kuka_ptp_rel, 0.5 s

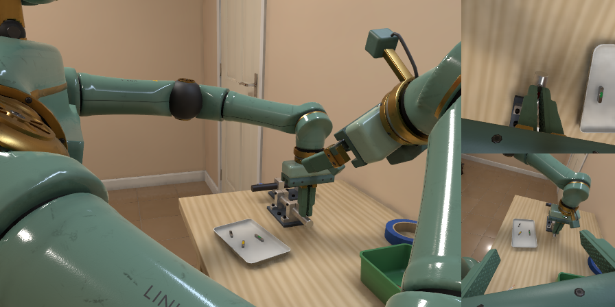R joints 64 49 -27 107 -95 92 -89, 497 -162 306, 11 88 -46, 92 9 39, 110. L joints 95 9 -96 50 -119 97 -86, 632 95 62, 0 -1 -100, -99 13 0, 5. Torso joints 266. Camera 155 -549 439, 39 87 -29, 91 -40 0

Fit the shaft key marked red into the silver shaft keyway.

R: PTP_REL {A1 0.05, A2 -0.04, A3 -0.05, A4 -0.10, A5 -0.02, A6 0.03, A7 -0.05}
L: PTP_REL {A1 -0.47, A2 -0.54, A3 -0.06, A4 -1.08, A5 0.04, A6 -0.39, A7 -0.32}
L: GRIP(0.0)
